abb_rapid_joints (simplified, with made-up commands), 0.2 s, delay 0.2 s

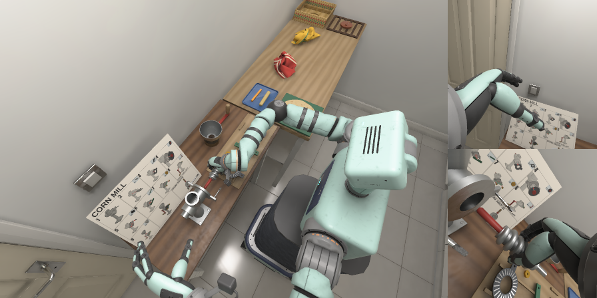R joints 92 18 -71 92 89 -115 128, 472 90 168, 0 -3 -100, 100 0 0, 32, tips 13 13 105, 18 58 105, 4 59 106. L joints -13 87 72 114 116 -81 100, 370 419 515, 61 -61 -50, -77 -60 -22, 81, tips 13 10 103, 18 -89 104, 3 -89 105. Torso joints 295. Base. Camera 244 391 982, 27 -43 -86, -85 -53 0
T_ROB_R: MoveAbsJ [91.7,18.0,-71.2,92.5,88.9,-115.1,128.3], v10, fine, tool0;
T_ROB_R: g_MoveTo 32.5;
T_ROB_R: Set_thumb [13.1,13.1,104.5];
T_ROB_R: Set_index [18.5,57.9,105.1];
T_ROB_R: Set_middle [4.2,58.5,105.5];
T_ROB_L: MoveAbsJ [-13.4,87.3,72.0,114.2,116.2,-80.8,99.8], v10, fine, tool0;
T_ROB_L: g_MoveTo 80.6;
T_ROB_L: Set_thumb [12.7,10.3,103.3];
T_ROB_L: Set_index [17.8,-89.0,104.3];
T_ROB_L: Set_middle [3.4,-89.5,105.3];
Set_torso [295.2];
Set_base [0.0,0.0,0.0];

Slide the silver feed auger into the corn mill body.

T_ROB_R: MoveAbsJ [92.6,16.1,-71.2,90.2,89.2,-115.2,128.1], v50, fine, tool0;
T_ROB_R: g_MoveTo 17.5;
T_ROB_R: Set_thumb [18.8,62.5,80.3];
T_ROB_R: Set_index [17.0,25.3,88.9];
T_ROB_R: Set_middle [4.2,38.8,97.0];
T_ROB_L: MoveAbsJ [-13.4,87.2,72.1,114.2,116.2,-80.9,99.8], v10, fine, tool0;
Set_base [-0.1,0.0,0.0];
